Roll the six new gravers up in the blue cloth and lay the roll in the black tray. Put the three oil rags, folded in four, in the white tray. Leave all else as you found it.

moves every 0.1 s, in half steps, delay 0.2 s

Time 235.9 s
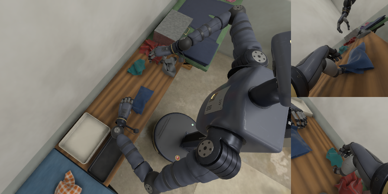C567 R528677386474597501403474502050t515514624i522579625m504579625r487580622l472581609e632612421 L489706320516575565483567427031t515476624i521430626m504430625r488430621l473428609e522674212

L500502500t500496499i500503499m500502499r500504500l500504500
L501504497t500499500i500502500m500502500
L500502496t500499500r500504500l500504500
L500502496t501493499i500504499m500502500
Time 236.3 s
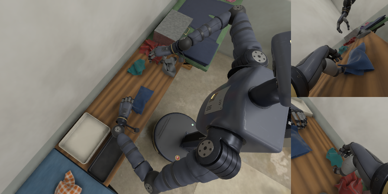C567 R528677386474597501403474502050t515514624i522579625m504579625r487580622l472581609e632612421 L489707321516575565483567427023t515471624i521435625m504433625r488435621l472434609e522674212

L500502496t500497500i500504500m500504500r500502500
Lt500497500
L499500498t499499501i500502501m500504501r500501500
Lt500498500i500501500m501500500r500503500l500503500
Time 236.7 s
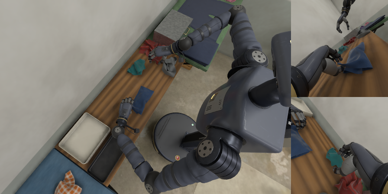C567 R528677386474597501403474502050t515514624i522579625m504579625r487580622l472581609e632612421 L489707320516575565483567427015t516467624i521438625m504436625r488438621l472437609e522674212

Lt501489497i499506498m500503499r500504500l500504500
Lt500498499i500502499m500501499r500504500l500504500
Lt500494498i500504499m500503499r500503500l500503500
Lt500496499r500502500
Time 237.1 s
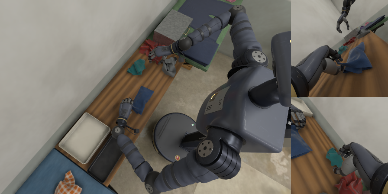C567 R528677386474597501403474502050t515514624i522579625m504579625r487580622l472581609e632612421 L489707320516575565483567427006t516462623i521442624m504439625r488442621l472440609e522674212

Li500503500m500502500
hold
Lt500500501i500501500r500501500l500501500
Lt500502501r500502500l500502500
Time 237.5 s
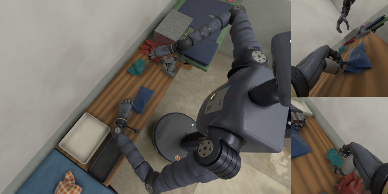C567 R528677386474597501403474502050t515514624i522579625m504579625r487580622l472581609e632612421 L489707320516575565483567427000t516458622i521444624m504441624r488444621l472442609e522674212

hold
Lt500502501i500500501r500502500l500502500
Lt500503501i500499501m500500501
hold
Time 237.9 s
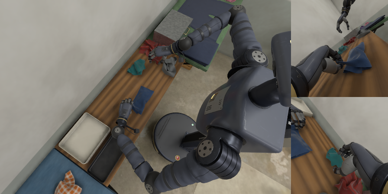C567 R528677386474597501403474502050t515514624i522579625m504579625r487580622l472581609e632612421 L489707320516575565483567427002t516460623i521445624m504442624r488446622l472444609e522674212

Lm500501501r500501500
Lt500505501i500496500m500498500r500493500l500494500
Ll500493500
Lr500493500
Ll500497500
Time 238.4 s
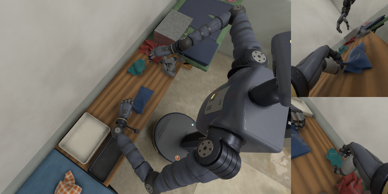C567 R528677386474597501403474502050t515514624i522579625m504579625r487580622l472581609e632612421 L489707320516575565483567427008t515464624i521442625m504441625r488444621l472442609e522674212

hold
hold
L504500498
L509498496
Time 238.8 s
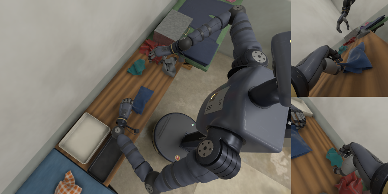C567 R528677386474597501403474502050t515514624i522579625m504579625r487580622l472581609e632612421 L489707320516575565483567427012t515467624i521440625m504439625r488439622l472438609e522674212

L513496494
L514496492
L512496493
L509498496
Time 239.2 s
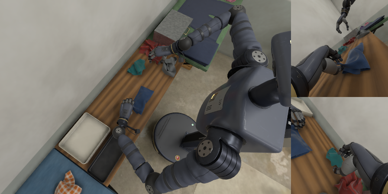C567 R528677386474597500403474502050t515514624i522579625m504579625r487580622l472581609e632612421 L491707319516575565483567427012t515467624i521440625m504439625r488439622l472438609e524674209

hold
L502500499
hold
hold
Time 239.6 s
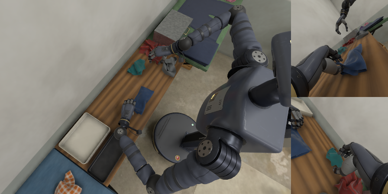C567 R528677386474597501403474502050t515514624i522579625m504579625r487580622l472581609e632612421 L493706318516575565483567427012t515467624i521440625m504439625r488439622l472438609e524674208

hold
hold
Lt500494500i500504500m500505500r500505500l501506500
hold
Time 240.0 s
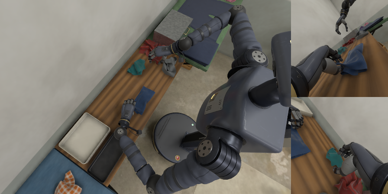C567 R528677386474597501403474502050t515514624i522579625m504579625r487580622l472581609e632612421 L493706318516575565483567427012t515467624i521440625m504439625r488439622l472438609e524674208

Li500505500m500505500r500505500l500506500
Lt500495500i500505500m500505500r500505500l500506500
Lt499495500i500505500m500505500r500505500l500505500
Lt499495500i500505500m500505500r500505500l500506500
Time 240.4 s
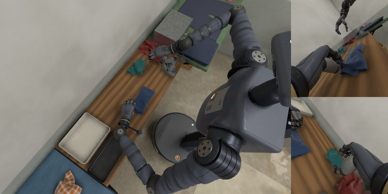C567 R528677386474597501403474502050t515514624i522579625m504579625r487580622l472581609e632612421 L493706318516575565483567427001t516461624i521445625m504445625r487444622l472444609e524674208

Lt500494500i500506499m500505500r500505500
Lr500505500
Lt501489496i499508497m500503498
Lt502478492i498513495m501507497
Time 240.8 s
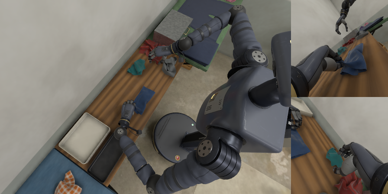C567 R528677386474597501403474502050t515514624i522579625m504579625r487580622l472581609e632612421 L493706318516575565483567427000t514459626i522447626m504450626r487451622l472450610e524674208

Lt503472489i498517493m501509496
hold
hold
hold
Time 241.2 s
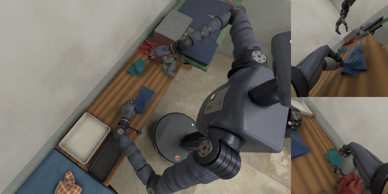C567 R528677386474597501403474502050t515514624i522579625m504579625r487580622l472581609e632612421 L493706318516575565483567427000t515457626i524448626m504451626r487453622l472451610e524674208

hold
hold
hold
hold
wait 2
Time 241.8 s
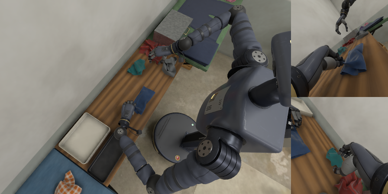C567 R528677386474597501403474502050t515514624i522579625m504579625r487580622l472581609e632612421 L493706318516575565483567427000t515453625i526448626m504454625r487453622l472451610e524674208

hold
hold
hold
hold
hold
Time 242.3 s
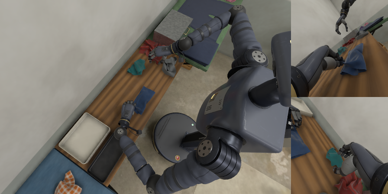C567 R528677386474597501403474502050t515514624i522579625m504579625r487580622l472581609e632612421 L493706318516575565483567427000t515453625i526448626m504454625r487453622l472451610e524674208

hold
hold
R492502491499500498500t500501500r500499500 L499496498
R481506482498500494500r500498500l500499500 L498492496498498501500
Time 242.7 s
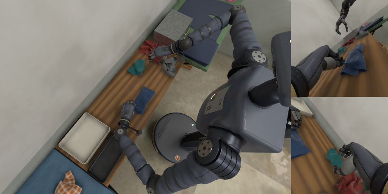C567 R528677386474597501403474502050t515514624i522579625m504579625r487580622l472581609e632612421 L493706318516575565483567427000t515453625i526448626m504454625r487453622l472451610e524674208

R471510473497500493500t501506499i499498500m500498499 L499490492496498502500
R465514469496500491500t500503500m500497500r500498500l500498500 L501488491496498502500
R461516465494500487500t500505500i500497500m500498500 L501486491496498502500
R460518463494502485500t500500501m500498500r500498500l500498500 L501486491496498500500
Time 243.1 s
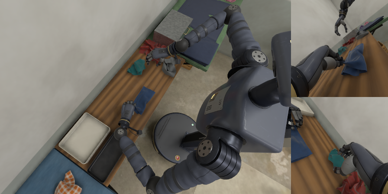C567 R522680380480598498402480502045t515518624i521577625m504577625r487578622l472580609e622613421 L493704317514576563483565426000t515453625i526448626m504454625r487453622l472451610e524672206

R457518460494502485500t500504500i500498500m500499500e420494491 L501486491494496501500
R457520460494502485500t500499500m500498500r500498500l500498500e419492485 L501484491494496502500
R459520461493502483500t500504499i500498500m500499500e423494483 L502484490494496502500
R462522462493502483500t500499500i500501500m500501500r500498500l500498500e428498479 L503486492494496501500
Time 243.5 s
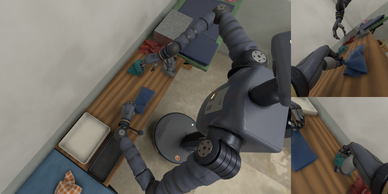C567 R513684371491599493400491504040t515520624i521575625m504576625r487576622l472578609e604611418 L493701315512579560485562423000t515453624i526448626m504454625r487453622l472451610e523668202

R462524462492502482500t500504500i500499500m500499500e427496472 L503486492492496501500e485476480
R461528465491504478500t500500501i500498500m500498500r500498500l500498500 L505484491492496501500e482472479
R459530465490504476500t500504500m500498500 L506484493494494501500
R461532465491504473500t500499500m500497500r500498500l500498500 L504484494494494501500
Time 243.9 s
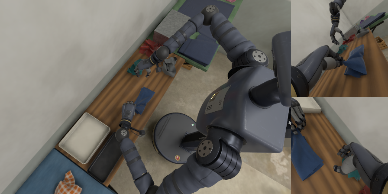C567 R505690363506599487401507507037t515522624i521574625m504574625r487574622l472576609e588611412 L494698313509582556487557419000t515453624i526448626m504454625r487453622l472451610e520663198

R470528470492504477500i500499500m500498500r500499500 L504488494494496501500
R479520476495504483500 L503492497
R489508489 L502496499498498501500
R497502497 L502498499
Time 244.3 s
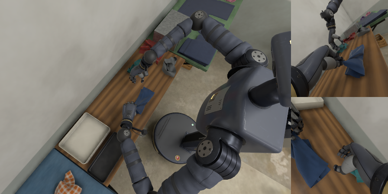C567 R499696356523595481404525509036t515522624i521572625m504572625r487572622l472574609e575613404 L494695312507584553489554416000t515453624i526448626m504454625r487453622l472451610e518659195

hold
hold
hold
hold
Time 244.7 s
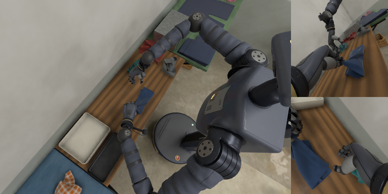C567 R499696355524595481404526509036t515521624i521572625m504572625r487572622l472574609e574614403 L495695311506585553490553416000t515453624i526448626m504454625r487453622l472451610e518658195

hold
hold
hold
hold
hold
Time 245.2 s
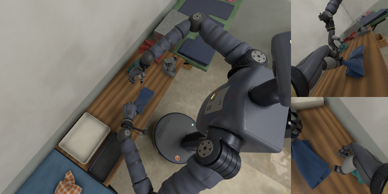C567 R499696355524595481404526509036t515521624i521572625m504572625r487572622l472574609e574614403 L494695311506585553490553416000t515453624i526448626m504454625r487453622l472451610e518658195

hold
L500500500
hold
hold
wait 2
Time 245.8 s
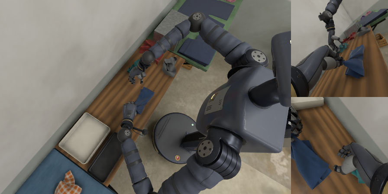C567 R499696355524595481404526509036t515521624i521572625m504572625r487572622l472574609e574614403 L494695311506585553490553416000t515453624i526448626m504454625r487453622l472451610e518658195

hold
hold
hold
hold
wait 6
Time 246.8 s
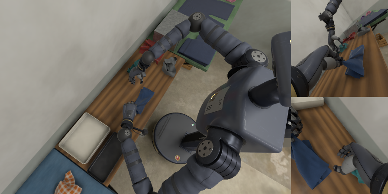C567 R499696355524595481404526509036t515521624i521572625m504572625r487572622l472574609e574614403 L494695311506585553490553416000t515453624i526448626m504454625r487453622l472451610e518658195

hold
hold
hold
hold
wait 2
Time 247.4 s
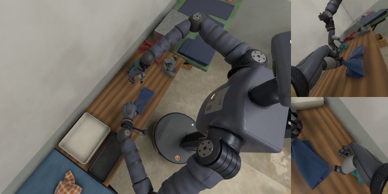C567 R499696355524595481404526509036t515521624i521572625m504572625r487572622l472574609e574614403 L494695311506585553490553416000t515453624i526448626m504454625r487453622l472451610e518658195

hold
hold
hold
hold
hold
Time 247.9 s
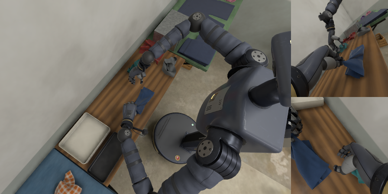C567 R499696355524595481404526509036t515521624i521572625m504572625r487572622l472574609e574614403 L494695311506585553490553416000t515453624i526448626m504454625r487453622l472451610e518658195

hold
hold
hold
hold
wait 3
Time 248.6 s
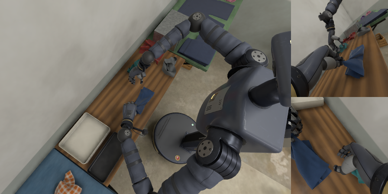C567 R499696355524595481404526509036t515521624i521572625m504572625r487572622l472574609e574614403 L494695311506585553490553416000t515453624i526448626m504454625r487453622l472451610e518658195

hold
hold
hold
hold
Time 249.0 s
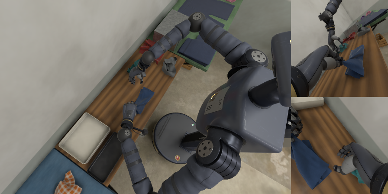C567 R499696355524595481404526509036t515521624i521572625m504572625r487572622l472574609e574614403 L494695311506585553490553416000t515453624i526448626m504454625r487453622l472451610e518658195

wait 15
Ri500501501
Rt500494501i501508502m500504501r500497499
Rt500483502i501516502m501514502r501483489l502489497
Rt500473500i502526500m501523502r502469469l505474485
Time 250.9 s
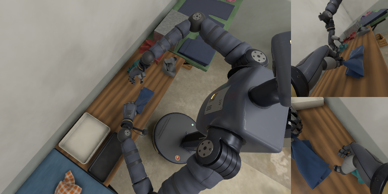C567 R499696355524595481404526509038t515520625i521574626m504572625r487572621l472574609e574614403 L494695311506585553490553416000t515453624i526448626m504454625r487453622l472451610e518658195

Rt501477499i502525498m502527500r502472452l507466464
Rt500482497m502521498r502486460l505477458
Ri501507498m501512498r501498477
Rr500502494
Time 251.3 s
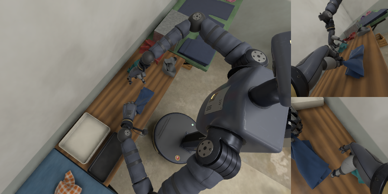C567 R499696355524595481404526509095t515492624i523602625m506602627r490539575l479539575e574614403 L494695311506585553490553416000t515453624i526448626m504454625r487453622l472451610e518658195

Rr500501497
Rl500500498
hold
Rr500500499l500500498
hold
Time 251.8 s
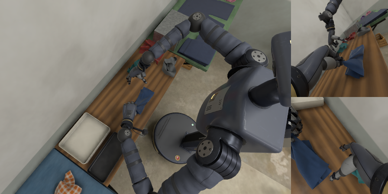C567 R499696355524595481404526509096t515488623i524606624m506606625r490540566l479538561e574614403 L494695311506585553490553416000t515453624i526448626m504454625r487453622l472451610e518658195

Rt500503501i500498501m500497500
R498500496l500501499 L498500501
R497500493499502498500t500505501i500496501m500495500l500501499 L496500502500502500500
R496500491t500505502i500498501m500499500l500501499 L496500502
R495502489501504497500t500510502i500496501m500497500r500500499l500500498 L496500502
R495502489501504497500t500502500i500497500m501500500r499500500l500500499 L496500502502502499500
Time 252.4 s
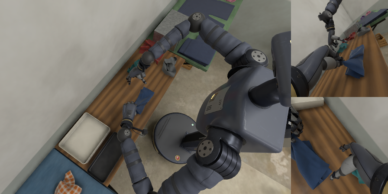C567 R498696354524595480404526510095t515492624i524602625m506602625r490540566l479539560e573614402 L494695312507585553489553416000t515453624i526448626m504454625r487453622l472451610e518659195

R494502487501504497500t500506501i500497501m500497500r500500499 L496502502
R494504485501504497500t500498499i500500499m500499500r500500501 L494502502
R494504485501504497500t500502500i500497500m500495500l501500501 L493500503500502500500
R496504485501504497500t500501499i500498499m500495500 L493500503
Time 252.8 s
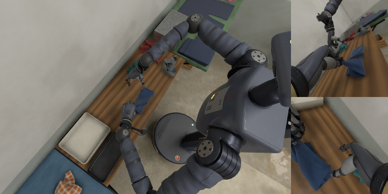C567 R497697351526595480405528513087t515498625i524600626m507600625r490540565l478539559e570614400 L493696312508584553488554416000t515453624i526448626m504454625r487453622l472451610e518660196

R495504483501504497500t500503500i500497500m500495500 L494500502
R492504482500506496500t500503500i500496500m500495500e481498482 L494500502503502501500
R494504481500506496500t500504500i500496500m500495500e481496482 L493500503
R495506483501506497500i500496500m500495500 L493502503500502500500
